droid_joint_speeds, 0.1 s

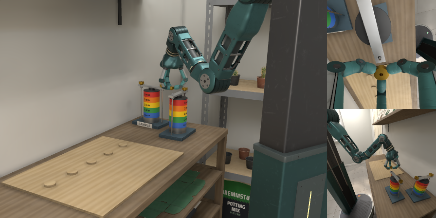R joints -4 23 109 -9 -93 -169, 530 11 227, -1 0 -100, -98 20 1, 23, tips 0 -20 136, 17 10 136, -17 10 136. Torso joints 839. Base. Camera -692 769 509, 83 -49 -25, -50 -86 2

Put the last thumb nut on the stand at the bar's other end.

[0.00, 0.01, -0.02, 0.00, 0.01, 0.00, 0.95, 0.000, 0.000, 0.000, 0.000, 0.000, 0.000, 0.000, 0.000, 0.000, 0.000, 0.000, 0.000, 0.00]
